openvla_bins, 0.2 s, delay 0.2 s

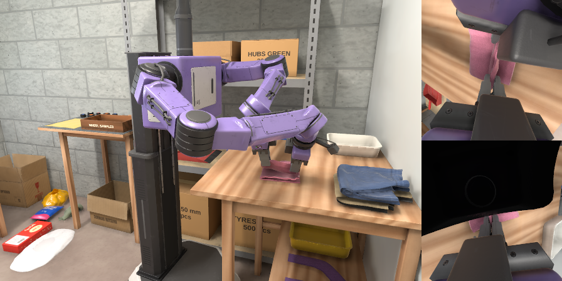R 278 87 951, 2 67 74, 23 -72 65, 7. L 185 68 965, 27 75 60, -24 66 -71, 10. Base. Camera 393, -1 -96 -28

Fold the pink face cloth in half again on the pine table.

127 130 125 126 128 129 21 127 133 126 131 128 127 13 128 128 128
